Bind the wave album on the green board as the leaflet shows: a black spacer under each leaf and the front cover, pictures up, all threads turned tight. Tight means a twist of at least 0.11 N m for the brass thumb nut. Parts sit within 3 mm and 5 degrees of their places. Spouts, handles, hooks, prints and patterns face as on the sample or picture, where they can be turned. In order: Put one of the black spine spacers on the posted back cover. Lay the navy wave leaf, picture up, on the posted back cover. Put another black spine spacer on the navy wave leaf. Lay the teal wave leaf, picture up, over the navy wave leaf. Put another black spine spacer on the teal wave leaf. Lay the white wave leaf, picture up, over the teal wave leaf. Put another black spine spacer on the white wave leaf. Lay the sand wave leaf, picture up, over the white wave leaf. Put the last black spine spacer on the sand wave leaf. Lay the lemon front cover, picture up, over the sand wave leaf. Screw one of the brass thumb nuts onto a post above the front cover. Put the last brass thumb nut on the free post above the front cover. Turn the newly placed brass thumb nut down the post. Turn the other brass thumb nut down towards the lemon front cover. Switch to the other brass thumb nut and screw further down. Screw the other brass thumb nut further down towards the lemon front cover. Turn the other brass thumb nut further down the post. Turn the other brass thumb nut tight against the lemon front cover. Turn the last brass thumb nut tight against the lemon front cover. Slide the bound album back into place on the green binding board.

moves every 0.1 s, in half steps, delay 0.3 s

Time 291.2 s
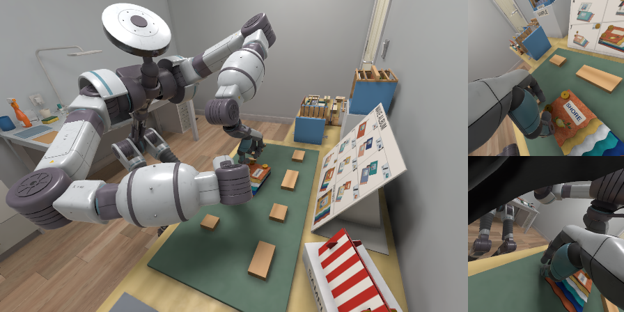C532 R483616398495591542490458590005t521545654i529571655m506571654e383580345 L510613425497600496435495424015t524467633i526417635m509446593e524510500

hold
Li500499500
hold
Lt500499500i500502500
Lt500495500i501505500
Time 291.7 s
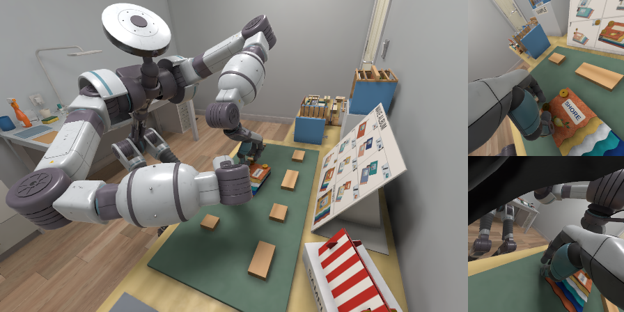C532 R482617398495591542490458590005t521545654i529571655m506571654e383580345 L510616425497600496435495424014t524466633i526419635m508446593e524511500

hold
Li501505500
Li500505500
Lt500503500i500505500
Lt500503500i500501500
Lt500494497i501507496m501500498
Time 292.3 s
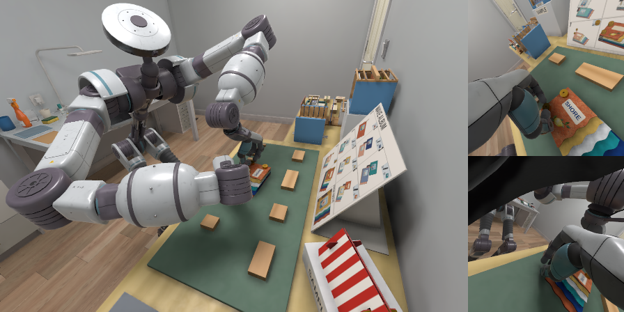C532 R482617398495591542490458590005t521545654i529571655m506571654e383580345 L510616425497600496435495424007t524462633i527423635m508446593e524511500

Lt502484493i503514492m501501496
Lt502479490i504518489
L500500500500504500500t502481491m500500496
L500500500500522500500t502479490i504520489m500500496
L501500499500544500500t502478490m500500496e503486520
L503502500500572500500m500500496e519502541
